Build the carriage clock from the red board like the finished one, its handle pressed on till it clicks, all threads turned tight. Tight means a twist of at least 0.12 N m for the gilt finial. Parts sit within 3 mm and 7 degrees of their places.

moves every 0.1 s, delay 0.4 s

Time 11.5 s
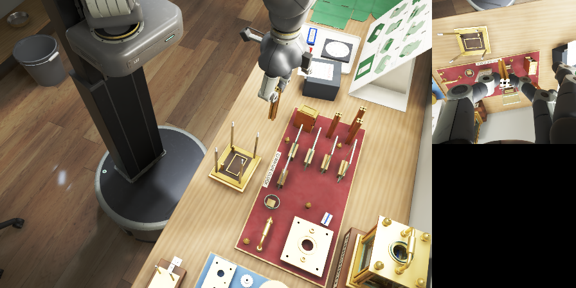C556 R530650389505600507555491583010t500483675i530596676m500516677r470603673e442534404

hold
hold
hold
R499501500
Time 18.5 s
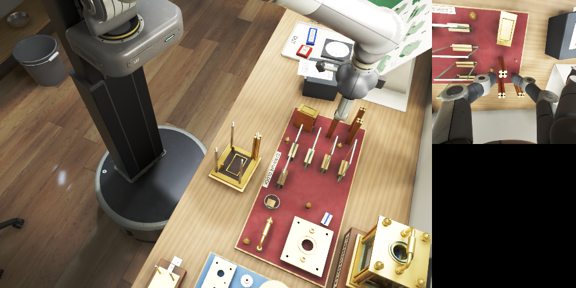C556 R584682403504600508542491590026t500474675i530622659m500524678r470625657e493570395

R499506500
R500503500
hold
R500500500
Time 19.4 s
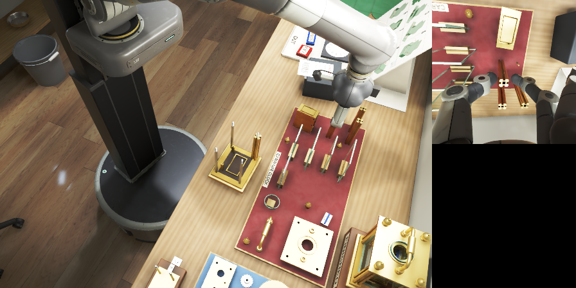C556 R584688404504600508542491590026t500474675i530622659m500524678r470625657e494574394

Rm500495500
Rt500499500m500499500
Rt500507497i500502498m500487494r500498501
Rt500516493i500499501m500475487r500495504
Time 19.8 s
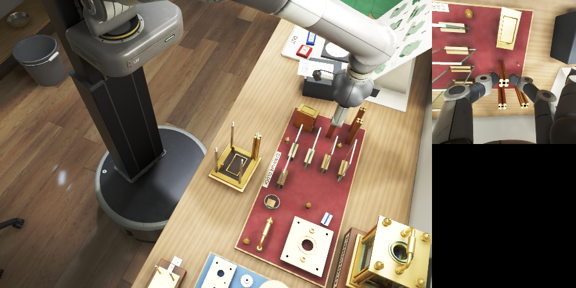C556 R584688403504600508542491590017t500478675i530621660m500519678r470625657e494574394

Rt500523490i500495504m500466482r500493506
R500499500i500493505m500469483r500492506
R500496500i500492506r500492506
R500493500i500492506r500492506
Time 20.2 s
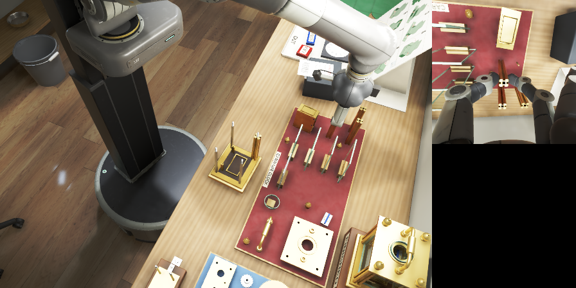C556 R584688403504600508542491590012t500480675i530619662m500515677r470622659e494574394

R500489500i500492505m500468483r500492505
R500485500i500495503r500492505
R500484500i500498501r500492505
R499487500i500496502r500492505
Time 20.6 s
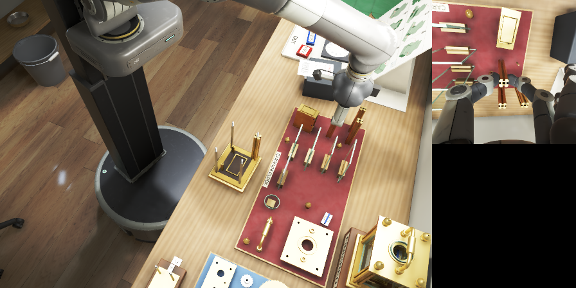C556 R585687403504600508542491590010t500481675i530611668m500514677r470613666e494573394

R499491500r500492505
R500495500
R500497500i500496502m500469484r500496502
R500499500
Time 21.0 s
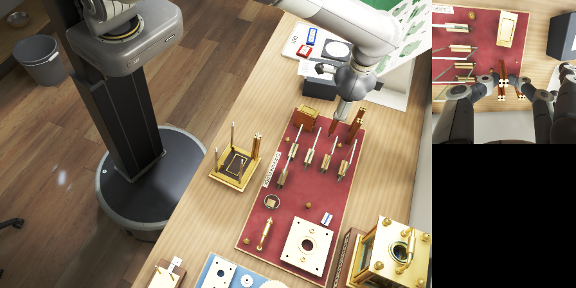C556 R584681403504600508542491590010t500481675i530606671m500514677r470604672e492570395

Ri500496502
hold
R499497500
R496488500i500497501r500499500
R491477499
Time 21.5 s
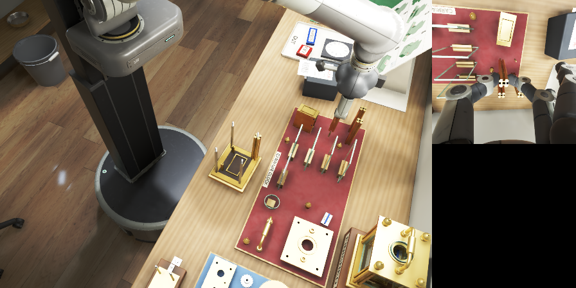C556 R585680403504600508542491590010t500481675i530600674m500514677r470597676e492570395

R480469496
R468466495500501501500i500498501r500498500
R458469493500502501500e461467498
R453473493
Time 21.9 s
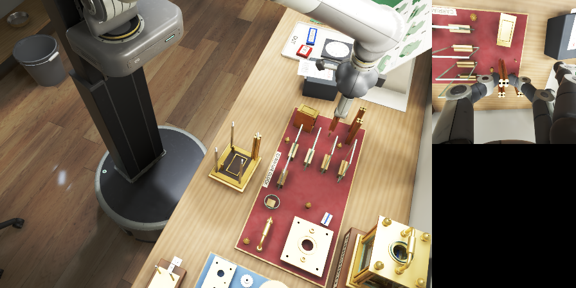C556 R584678403504600508542491590010t500481675i530598675m500515677r470597676e491568395

R450477492500502501500
R450480492500502501500
R449482492500502501500
R448483492500502501500
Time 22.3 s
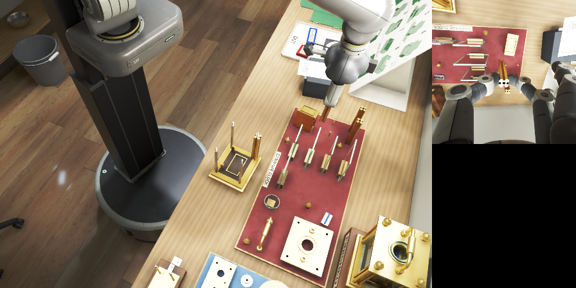C556 R568663401504600507543491590010t500481675i530595676m500515677r470594676e473551395

R448484492500502501500
R449485492500502501500
R451486492
R452488493501502501500
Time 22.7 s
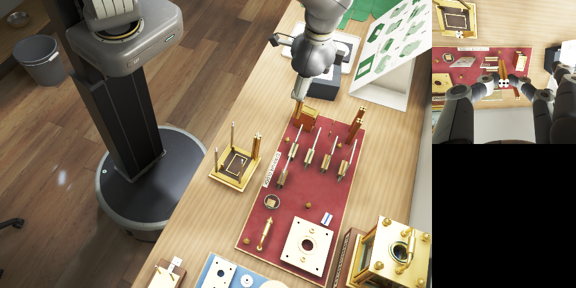C556 R546654397505600507546492588010t500481675i530594677m500515677r470594676e453538401

R454493493e480483539
R458498493e488487538
R471505495
R484512497
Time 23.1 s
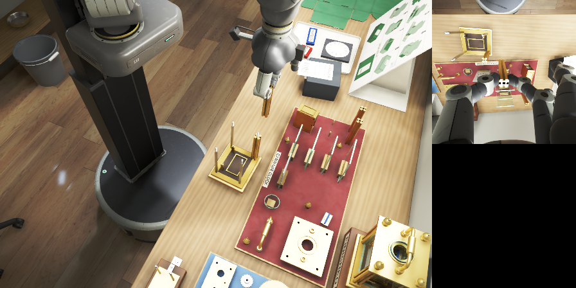C556 R524648394505600506548492587010t500481675i530594677m500515677r470594676e437528416

R494510498
hold
R499499501
hold
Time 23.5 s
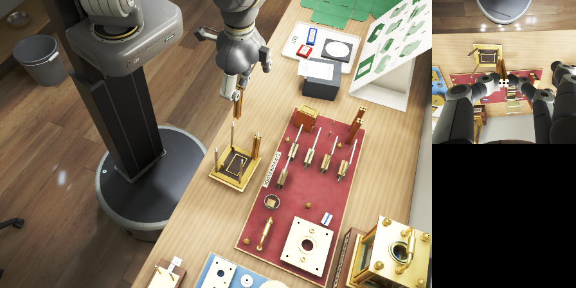C556 R508649392505600507549492587010t500481675i530594677m500515677r470594676e434524426

hold
R500501500500501501500
R500503500
R500504500
